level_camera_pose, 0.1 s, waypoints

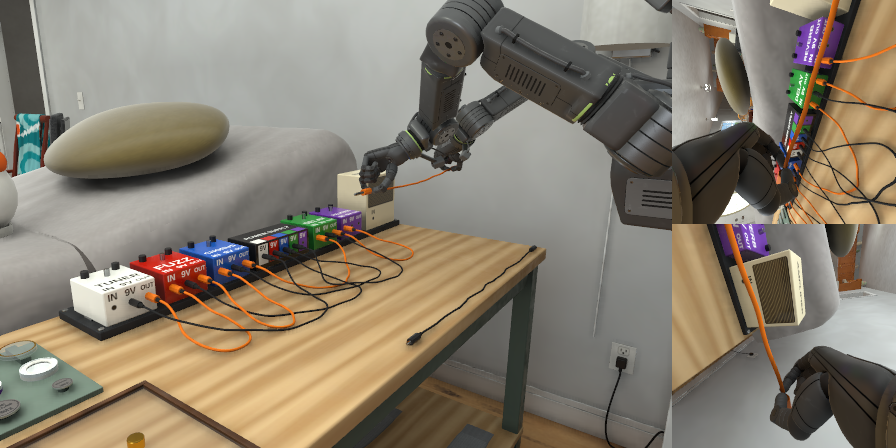R 317 199 1373, 38 77 52, -81 0 58, 0, tips 15 30 90, 16 45 92, 6 36 57, -8 35 51, -18 34 46. L 70 197 1043, -41 76 -50, 78 0 -63, 0, tips 15 -31 91, 16 -46 92, 5 -37 56, -8 -34 51, -18 -34 46. Base. Camera 1135, 0 25 97, 100 1 0
R579550593538577552419500558000t500500500i500500500m500500500r500500500l500500500 L517549511459576450578500437000t500500500i500500500m500500500r500500500l500500500 B500500500

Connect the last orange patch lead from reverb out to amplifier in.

R579549593537577552419500558001t500503499i500498499m500500501 L517549510459576450578500437001t500497499i500503499m500500501 B513488499
